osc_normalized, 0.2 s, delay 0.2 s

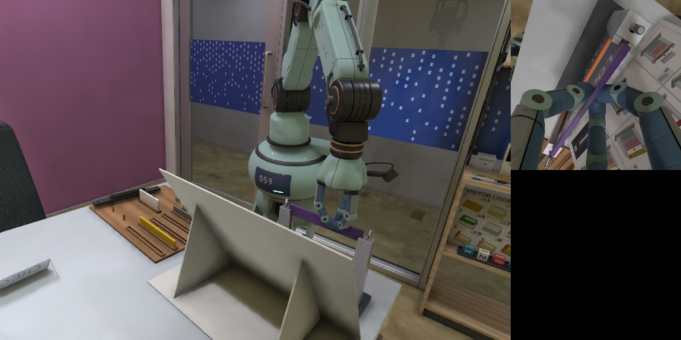R 415 331 183, -5 2 -100, 99 -13 -5, 1, tips 0 -12 146, 6 5 145, -5 4 145. Base. Camera 994 461 491, -82 -47 -34, -52 85 7

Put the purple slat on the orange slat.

[-0.004, 0.002, -0.113, -0.015, -0.048, 0.013, 0.85, 0.000, 0.000, 0.000, 0.000, 0.000, 0.000, 0.000, 0.000, 0.000, 0.000, 0.000, 0.000]
